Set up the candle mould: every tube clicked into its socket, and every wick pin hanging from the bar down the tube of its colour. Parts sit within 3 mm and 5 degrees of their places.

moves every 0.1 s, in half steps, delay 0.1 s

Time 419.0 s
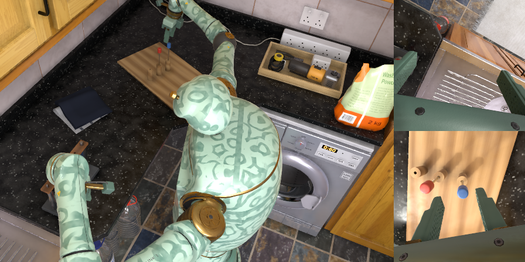C548 R491768622485599506542500591044e547730566 L442745379500600500487500401110e468707315

R502500499
hold
R500502500
R503514501498500501500
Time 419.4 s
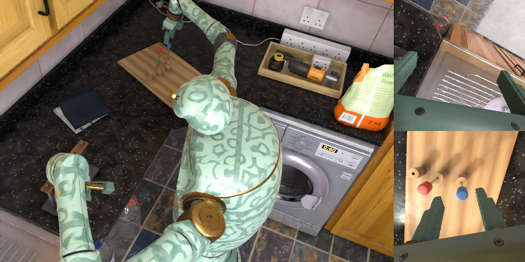C548 R491769622484598507542500591044e548730566 L442745379500600500487500401110e468707315

R505526501498500501491
R506534503498500501500e503512498
R503534501497500502495e501516497
R500526500e500508500
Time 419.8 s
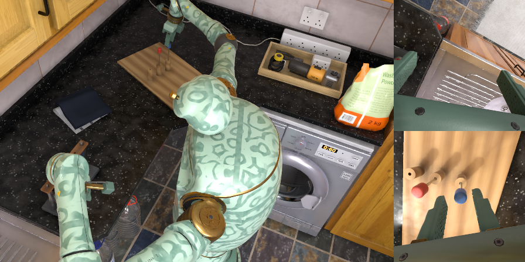C548 R492774623484599506542501591035e549732566 L442745379500600500487500401110e468707315

R500520500
hold
R502502499
hold
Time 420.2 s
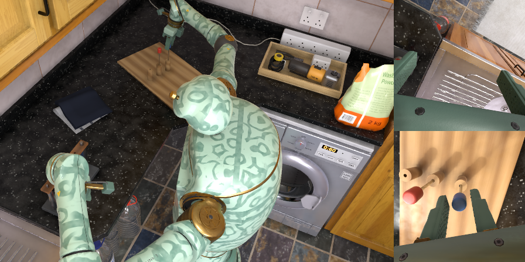C548 R492779623483598505542503591030e549733566 L442745379500600500487500401110e468707315

R500500500500500500470
hold
hold
hold
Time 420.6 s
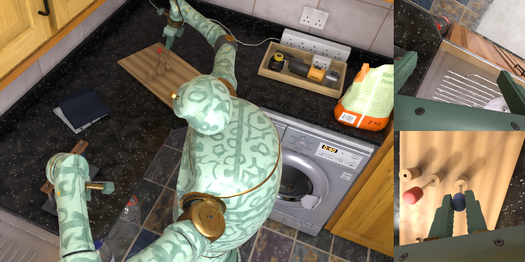C548 R492779623483598505542503591017e549733566 L442745379500600500487500401110e468707315

R502484499
R502458499
R500432500
R499412498
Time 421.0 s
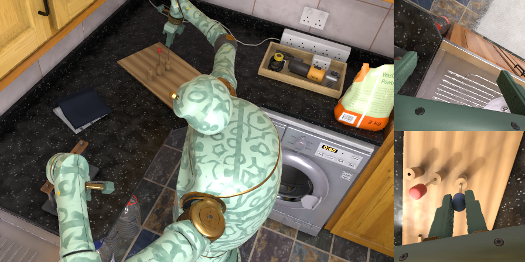C548 R492771623483598505542503591017e548731566 L442745379500600500487499401110e468707315

R495410480502498499500
R487422450502492499500
R481440423500488500500
R477454407497488499500
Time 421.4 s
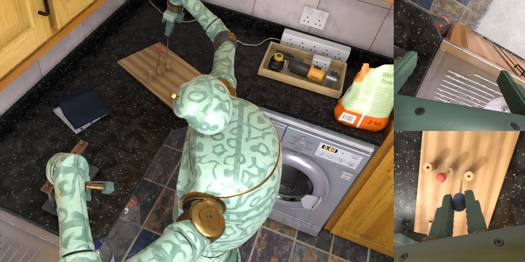C548 R490755616483598506539501592017e548729566 L442745379500600500487499401110e468707315

R474462398497488499500
R471468392499486498500e517492497 Le501500502
R470472391500486500500e511488499
R468474392497486499500e497488502
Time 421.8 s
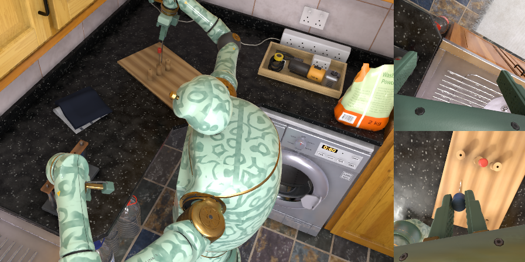C548 R485748594483598505530501595017e552729566 L442745379500600499487499401110e468707315

R463476392497486499500e484490504
R460480394497486499500e473488506
R457480393498486501500
R457480393498486501500
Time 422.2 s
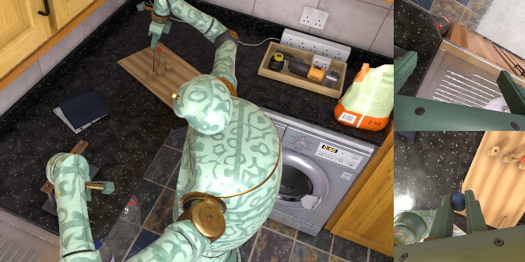C548 R477743572483598503521501598017e549727566 L442745379500600499487499401110e468707315

R457482393498486501500
R456482394499486498500
R454482395500488500500
R454484395498488501500
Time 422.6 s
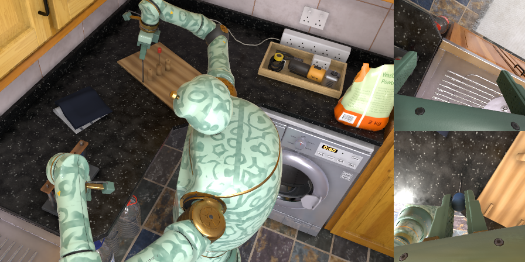C548 R466738546483598502510500600017e535720567 L442745379500600499487499401110e468707315

R454484395498486501500
R454484395498486501500
R452486396500486500500
R452486396500486500500
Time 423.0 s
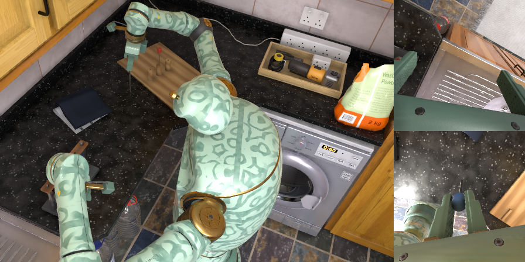C548 R458735527482598500501500600017e522715565 L442745379500600499487499401110e468707315

R452486396498486501500
R452486396498486501500
R450488397500488500500
R448488396500488500500
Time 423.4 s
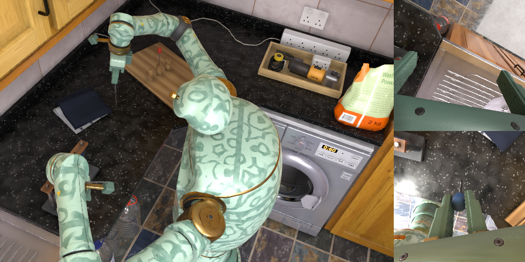C548 R447732505483598498491500600017e503710557 L442745379500600499487499401110e468707315

R446490397498486501500
R444492398498486501500
R443494401498486501500
R440496403501488502500
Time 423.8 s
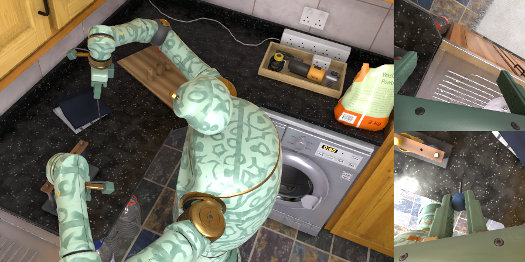C548 R434730481484599496480501598017e481704538 L442745379500600499487499401110e468707315

R439500410501488502500
R441506421499488503500
R449516435499490503500
R460526449499492503500
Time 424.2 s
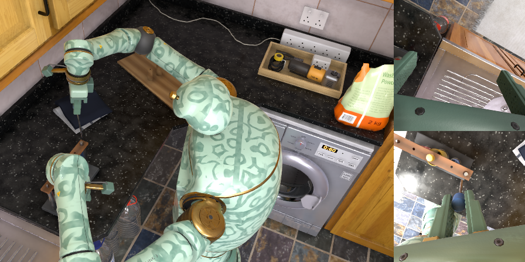C548 R423731466484599495473500596017e472702525 L442745379500600500487499401110e468707315

R471530466
R486530483
R497522495500498500500
R502512499
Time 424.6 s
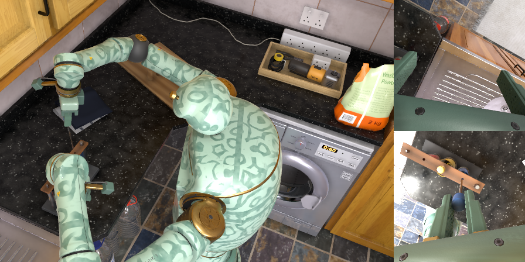C548 R418737459484598495471500596017e468705518 L442745379500600500487500401110e468707315

hold
hold
hold
R501506502
R502514503498500501500
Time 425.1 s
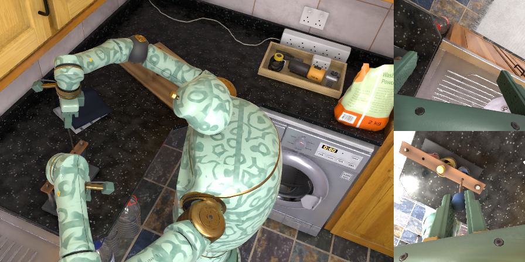C548 R418738459484599495470500595017e467706518 L442745379500600500487500401110e468707315

R502518503
R503514501
R501510502
R500510500
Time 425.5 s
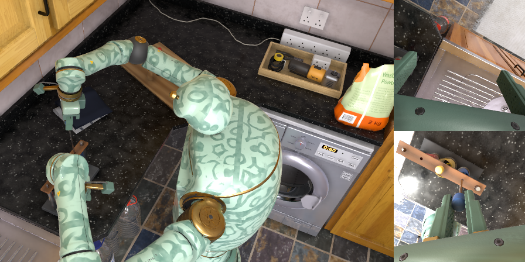C548 R418741460483598494470501595017e467709520 L442745379500600500487500401110e468707315

hold
hold
R503498501
hold
R503504501
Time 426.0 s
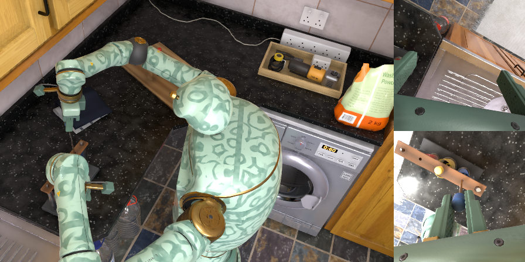C548 R418743460483598494470501595017e467710520 L442745379500600500487500401110e468707315

R502528499
R500554500
R500574500
R502584499
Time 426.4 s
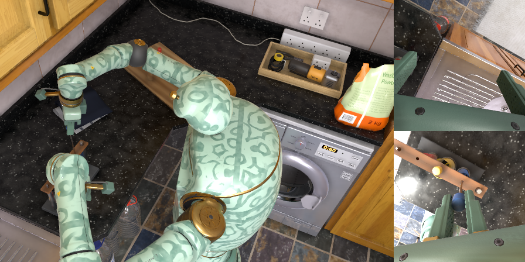C548 R418749460483598494470501595017e467713521 L442745379500600500487500401110e468707315

R503582501
R503572501
R502560499
R502550499
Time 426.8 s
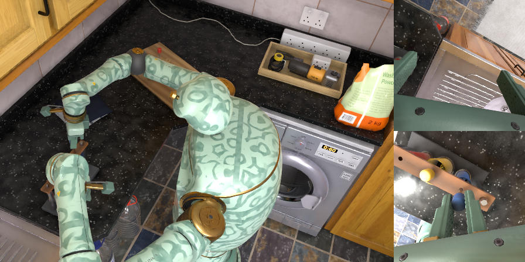C548 R418766460483598494470501595017e467724523 L442745379500600500487500401110e468707315

R502536499
R502522499500500500516
R503510501
hold
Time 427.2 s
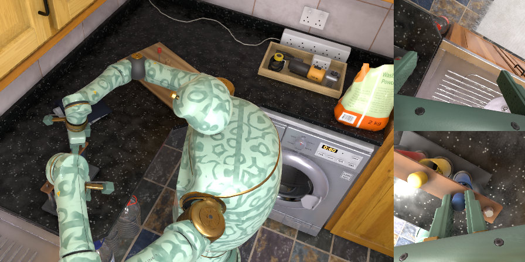C548 R418775460483598494470500595028e467729523 L442745379500600500487500401110e468707315

hold
hold
hold
R502470503
R505444513
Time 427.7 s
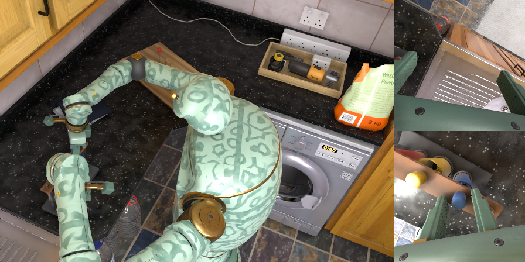C548 R418775460483598494470500595033e467729523 L442745379500600500487500401110e468707315

R518442540
R531454570e534484559
R539466588499502503500
R540476594499502503503
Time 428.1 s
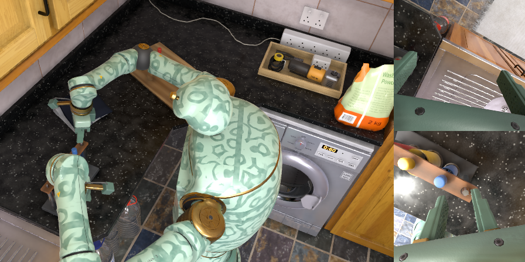C548 R423763471482598494470500595033e471724531 L442745379500600500487500401110e468707315

R541482596
R542488598
R543492600500500500500
R543494600
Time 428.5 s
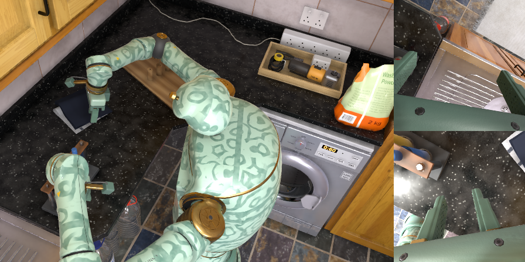C548 R432760494480598494471500596036e489723551 L442745379500600500487500401110e468707315

R543494600500502500500
R542494598
R542496598500500500500
R542496598499500503503
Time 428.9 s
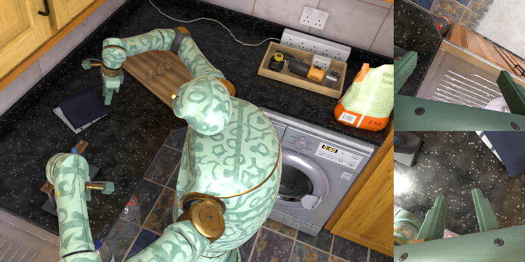C548 R441759516480598494471500596036e508723562 L442745379500600500487500401110e468707315

R542496598
R542496598
R542494598500502500500
R541494599501502502500
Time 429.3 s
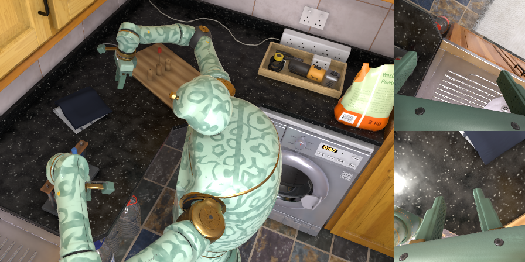C548 R449758534478597493471501596039e522724566 L442745379500600500487500401110e468707315

R541496599
R542498598501502502503
R544498597
R544500597
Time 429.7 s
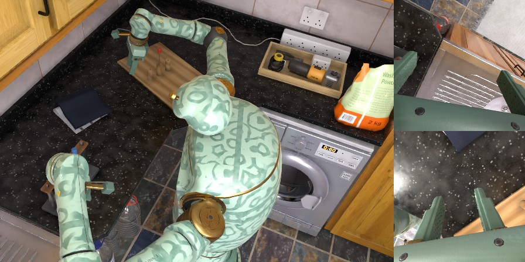C548 R459757559477597493473500596042e541725567 L442745379500600500487500401110e468707315

R542500598501500502500
R542500598
R542500598501502502500
R542502598
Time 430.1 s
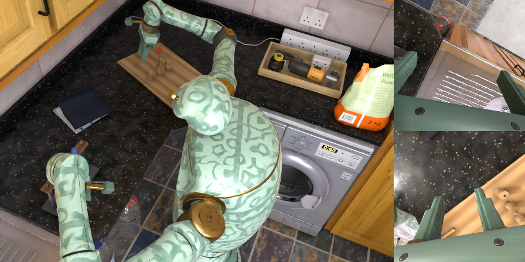C548 R467757577476597493473500596042e547725567 L442745379500600500487500401110e468707315

R541504596
R541506596501502502503
R539510593
R537518585501500502500
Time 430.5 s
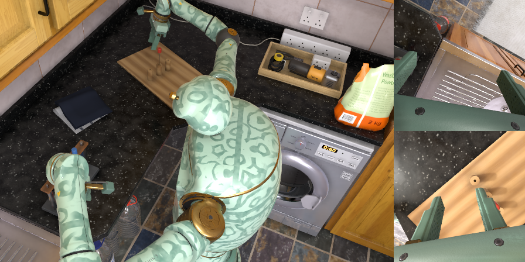C548 R477759601474596493474500597045e549725566 L442745379500600500487500401110e468707315

R530528568
R522538550
R511540528
R503536510
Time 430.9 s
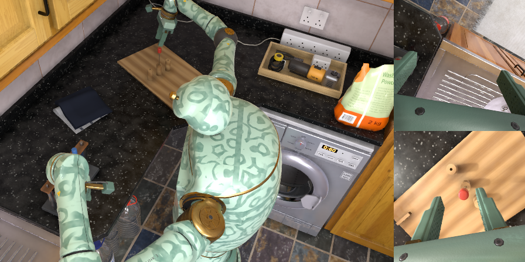C548 R481765612474596493473500596045e548725566 L442745379500600500487500401110e468707315

R500522500500502500500
hold
hold
hold
R502512499503500501500
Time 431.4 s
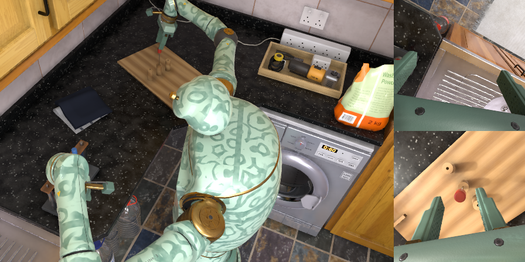C548 R481769612474596493474500597045e548725566 L442745379500600500487500401110e468707315

R502528499503500501491
R502534499503500501500
R500530500503498501491
R500524500
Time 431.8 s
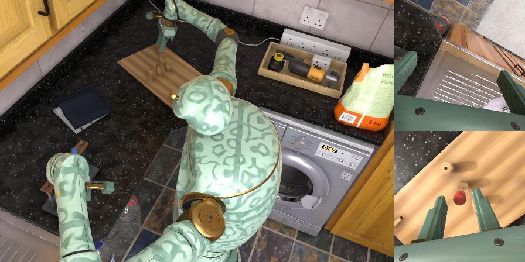C548 R481775612473596495474498597030e550726566 L442745379500600500487500401110e468707315

R502518499501500502500
R502510499
hold
hold
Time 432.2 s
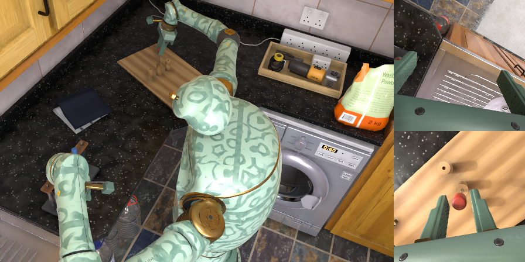C548 R482779612473596495474497596030e550726566 L442745379500600500487500401110e468707315

R500498500500500500470
hold
hold
hold
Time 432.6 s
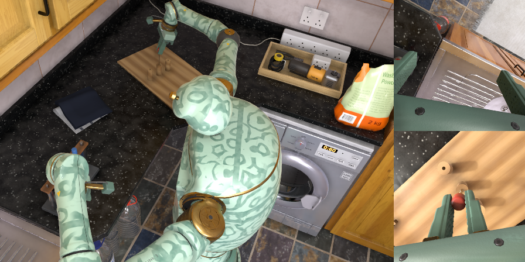C548 R481779612473596495474497596017e550726566 L442745379500600500487500401110e468707315

R500496500
R500472500
R500444500
R499420498
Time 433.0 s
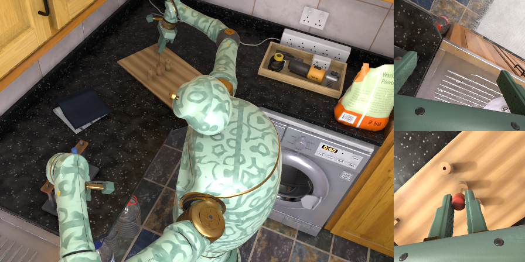C548 R481775612473596495474498596017e550726566 L442745379500600500487499401110e468707315

R498408492
R487418469
R475434440
R467450418
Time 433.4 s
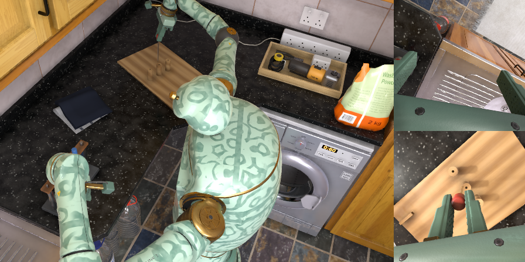C548 R480757607473596495474497596017e549724566 L442745379500600499487499401110e468707315

R461462405497498499500
R457472398
R456480396
R458482395
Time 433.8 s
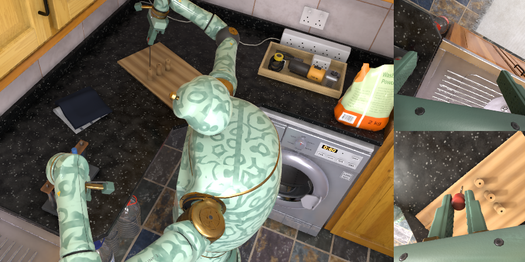C548 R471749587473596495473497596017e549723566 L442745379500600499487499401110e468707315

R458482395
R458482395498498501500
R458482395
R458482395
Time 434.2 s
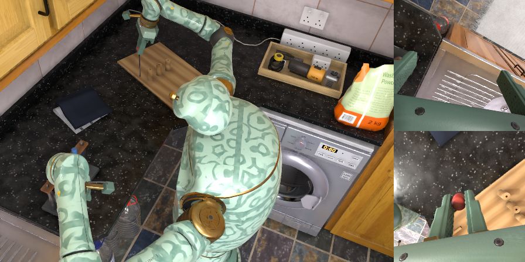C548 R463746565473596495473497596017e544724567 L442745379500600500487499401110e468707315

R456482396e436498502 Le501500502
R458484395
R458482395498498501500
R459484397
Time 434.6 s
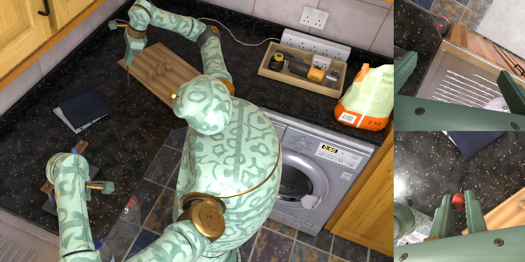C548 R454742542473596495473498596017e531724567 L442745379500600499487499401110e468707315

R459484397
R459484397
R459484397
R459484397497498499500
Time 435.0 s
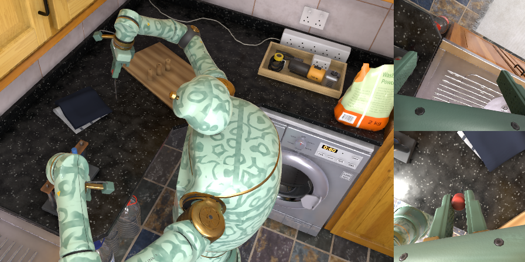C548 R445739520473596494472498596017e512722563 L442745379500600499487499401110e468707315

R459484397
R459486397
R457486398
R457486398
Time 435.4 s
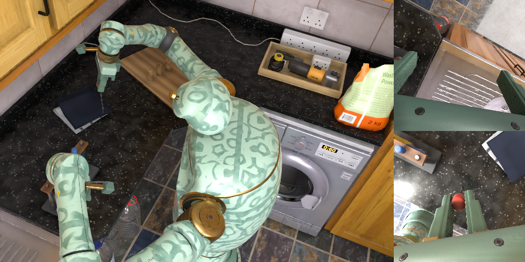C548 R436736498474596493471499596017e492719552 L442745379500600499487499401110e468707315

R456486399
R456486399499498503500
R456486399
R454488400
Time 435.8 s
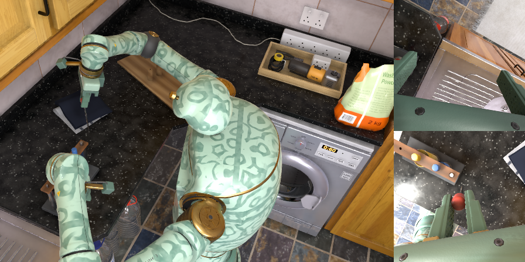C548 R426733475474596493471499596017e476714536 L442745379500600499487499401110e468707315

R454490400
R452490401
R453492402
R457498409
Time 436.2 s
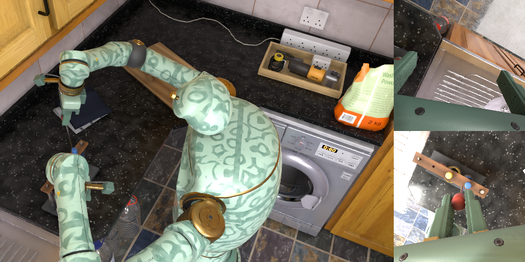C548 R417731453474596493471499596017e466710516 L442745379500600499487499401110e468707315

R461506421
R469516437498498501500
R475522452
R485526474
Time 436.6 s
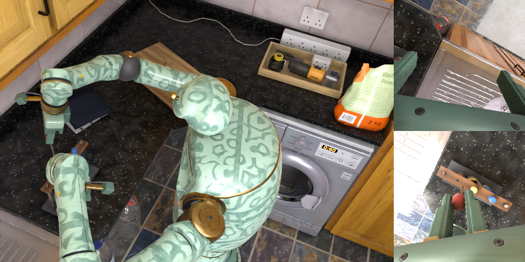C548 R409733437474596492470499595017e461708498 L442745379500600500487499401110e468707315

R495526491
R498516501
hold
R500500500
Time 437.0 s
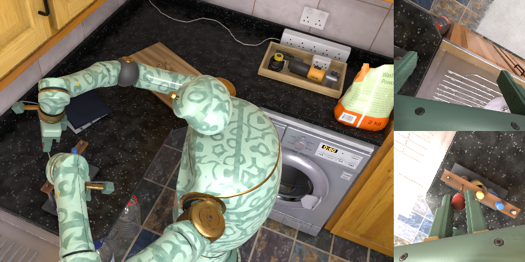C548 R408738435474596492470500595017e460711494 L442745379500600500487500401110e468707315

hold
R502500499
R501508502
R501516502498500501500
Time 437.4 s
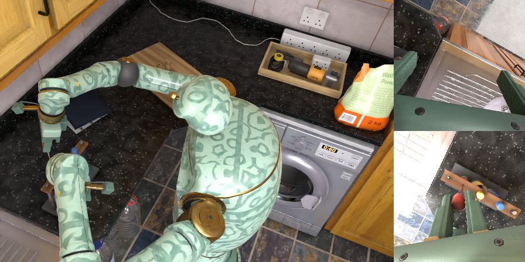C548 R408738434474596492470500595017e460711494 L442745379500600500487500401110e468707315

R500518500
R500514500
R502512499
R503510501
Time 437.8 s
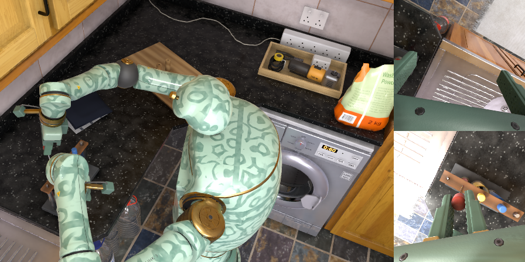C548 R408742434473596491470500595017e460715496 L442745379500600500487500401110e468707315

hold
hold
hold
R502526499
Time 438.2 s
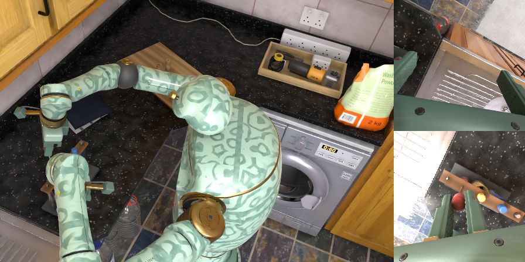C548 R408743435473596491470500595017e460715496 L442745379500600500487500401110e468707315

R502556499e496530509
R500578500e497538515
R502584499
R503582501
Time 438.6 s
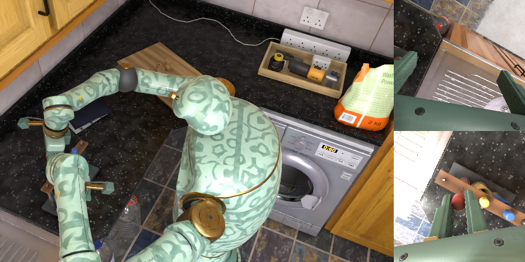C548 R407756434473596491470500595017e459720498 L442745379500600500487500401110e468707315

R503574501
R502560499
R502548499
R502534499e502514503
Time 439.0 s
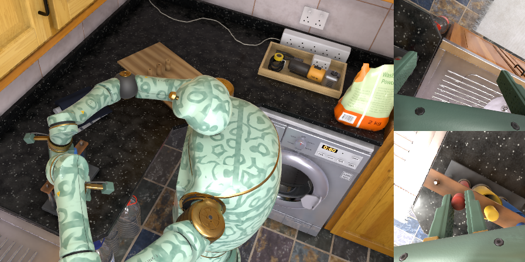C548 R407770434473596491470500595017e459731500 L442745379500600500487500401110e468707315

R502524499500500500516e501502506
R502510499e501502502
R503502501e500502500
hold
